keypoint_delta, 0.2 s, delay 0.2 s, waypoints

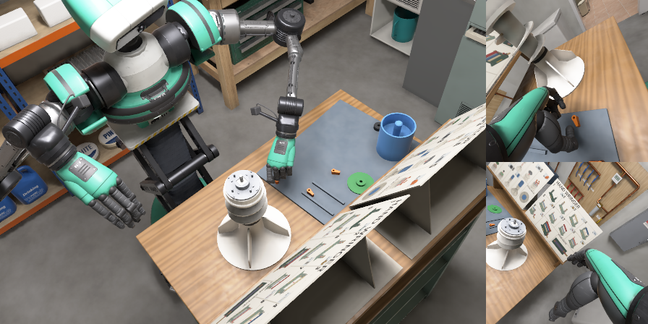R -342 689 455, 0 100 0, 86 0 -51, 96, tips 15 -12 123, 21 106 124, 4 106 125, -13 107 122, -28 104 102. L -24 1054 757, 0 100 1, 37 -1 93, 23, tips 16 -20 107, 17 -73 108, 6 -44 74, -10 -40 66, -21 -39 59. Base. Camera 1964, -10 79 61, 99 12 0

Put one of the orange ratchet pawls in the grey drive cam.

R500500500501500501501500500 L501518500499500497503500505t500500500i500500500m500500500r500500500l500501499 B500500500
